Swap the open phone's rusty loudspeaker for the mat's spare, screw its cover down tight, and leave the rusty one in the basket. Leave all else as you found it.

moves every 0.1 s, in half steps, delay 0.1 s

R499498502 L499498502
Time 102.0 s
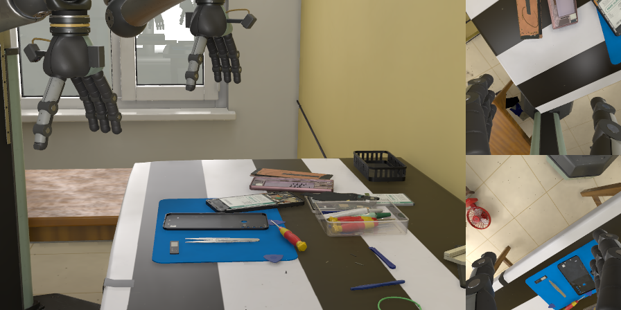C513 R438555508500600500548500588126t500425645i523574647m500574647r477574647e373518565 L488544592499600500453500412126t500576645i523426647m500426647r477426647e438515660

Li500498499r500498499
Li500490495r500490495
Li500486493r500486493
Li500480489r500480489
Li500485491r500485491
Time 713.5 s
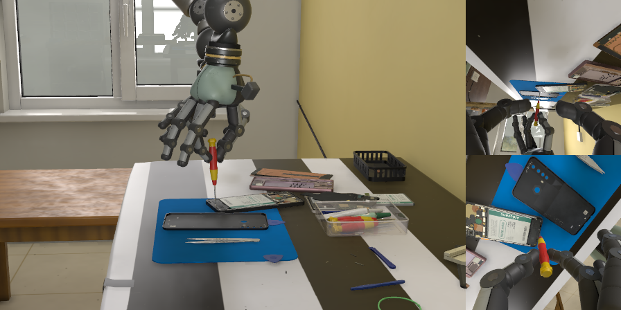C513 R492567527490599499411490455005t500488644i523578645m500511646r477578645e514467461 L492571578503571429600500504029t500524629i523398629m500477631r477397629e438466653

R499504497501616498500
R500504496502616501500
R500504496502616501500e499518471
R500504496501616498500e500502489
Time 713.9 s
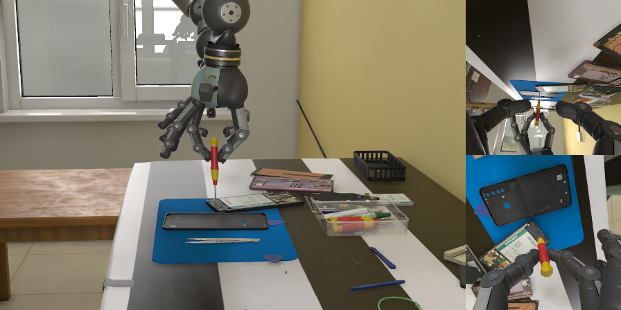C513 R492567527492599507404490527005t500488644i523578645m500511646r477578645e514472455 L492571579503571429600500504029t500524629i523398629m500477631r477397629e438466653

R498504495501616498500
R497504497500616500500
R498504495502616501500
R497504497503616499500e498504514
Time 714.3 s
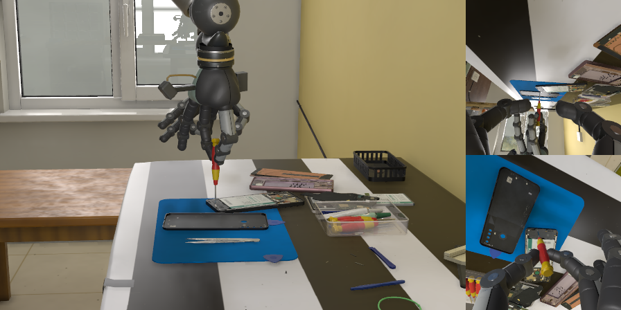C513 R493567527500599510458491590005t500488644i523578645m500511646r477578645e513474453 L492571579503571429600500504029t500524629i523398629m500477631r477397629e438466653

R497502497501606498500e502488527
R497498497500570500500e501486522
R499492497500522500500
R501490498500462500500e505478493
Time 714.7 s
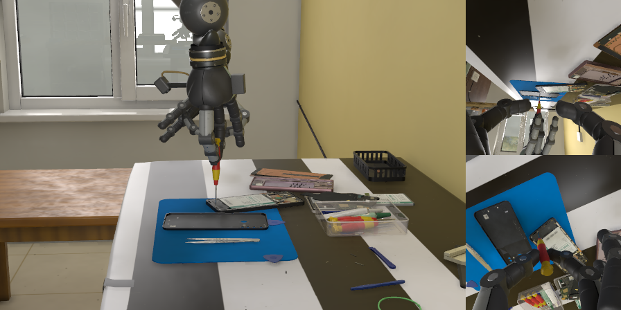C513 R493567527507599508529490595006t500488644i523578645m500511646r477578645e513473457 L492571579503571429600500504029t500524629i523398629m500477631r477397629e438466653

R499492497500414500500e506472485
R498494499499392502500e505472487
R497496501499384502500
R499498502499384502500e504472502
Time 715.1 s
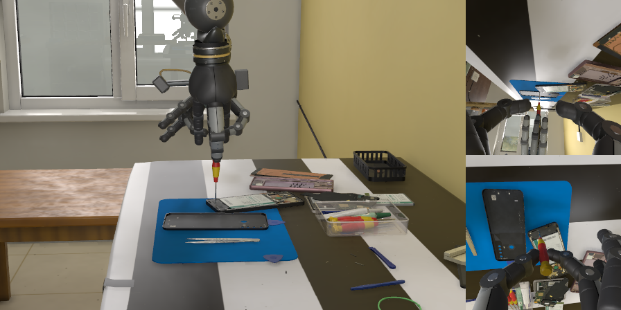C513 R493566527501599510467490594006t500488644i523578645m500511646r477578645e514467455 L492571578503571429600500504029t500524629i523398629m500477631r477397629e438466653

R499500502499386502500
R498498499500384500500e501464522
R496498498502386501500
R496498498499386502500
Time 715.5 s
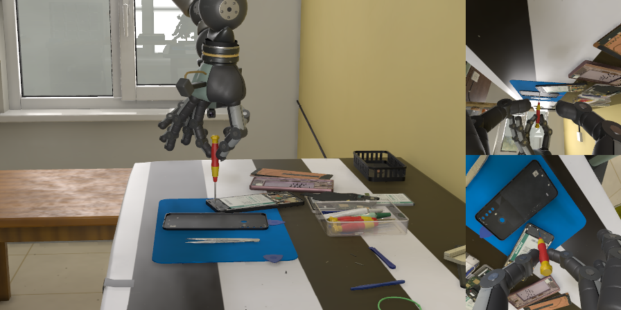C513 R492566527493599508411490545006t500488644i523578645m500511646r477578645e514462457 L492571579503571429600500504029t500524629i523398629m500477631r477397629e438466653

R498498499499384502500e496460546
R498498499500386500500
R496498498500386500500
R494498498500386500500
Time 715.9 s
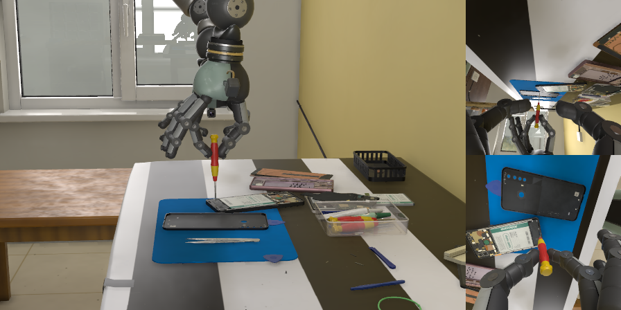C513 R492566527489599500408490463006t500488644i523578645m500511646r477578645e513454466 L492571579503571429600500504029t500524629i523398629m500477631r477397629e438465653

R499498497500386500500
R499498497498386499500e486474544
R497498497500386500500e489494530
R495498496499386502500e495508517
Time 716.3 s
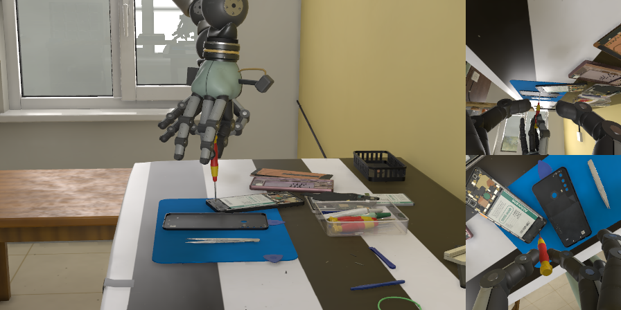C513 R492566527493599492468490406006t500488644i523578645m500511646r477578645e510447476 L492571579503571429600500504029t500524629i523398629m500477631r477397629e438465653

R498498495497386501500e496510514
R497498497498384499500e499514508
R497498497500386500500e505520493
R500500496499386502500e502514494
